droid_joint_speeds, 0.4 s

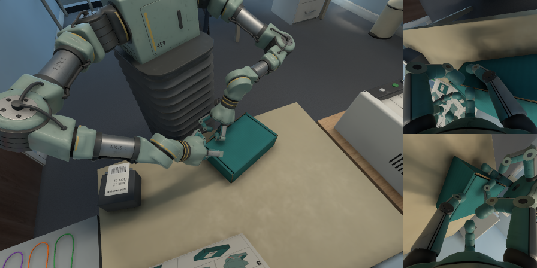R joints 99 47 -130 109 -56 29 106, 443 -123 104, 0 67 -74, 0 74 67, 20, tips 0 -17 154, 16 9 108, -16 9 108. L joints 59 26 -84 115 83 -72 17, 378 -59 50, 0 -55 -84, 0 84 -55, 11, tips 0 0 147, 16 -9 108, -19 -10 108. Torso joints 371. Base. Camera 725 -347 704, -48 33 -81, 65 76 -7

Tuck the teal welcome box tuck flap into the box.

[0.01, 0.00, 0.00, 0.01, 0.00, -0.01, 0.01, 0.89, 0.000, 0.061, -0.015, 0.000, 0.000, 0.000, 0.000, 0.000, 0.000, 0.00, 0.00, 0.00, 0.01, -0.01, 0.00, 0.01, 0.93, 0.000, 0.000, 0.000, 0.000, 0.000, 0.000, 0.003, 0.001, 0.000, 0.000, 0.000, 0.000, 0.000]
